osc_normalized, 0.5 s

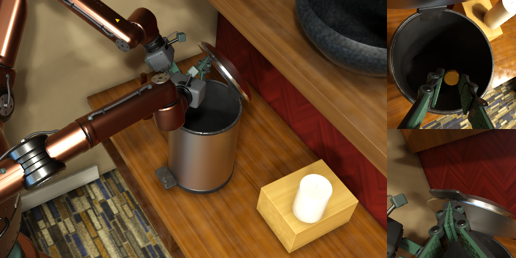R 632 532 556, 16 97 -17, 99 -16 0, 0. L 566 549 402, 54 -8 -84, 16 -97 19, 30. Camera 837 -568 1582, -13 63 -76, 97 24 3

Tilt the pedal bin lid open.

[-0.001, 0.001, 0.000, 0.000, 0.000, 0.001, 1.00, 0.079, -0.013, -0.219, 0.000, -0.004, 0.001, 0.33]
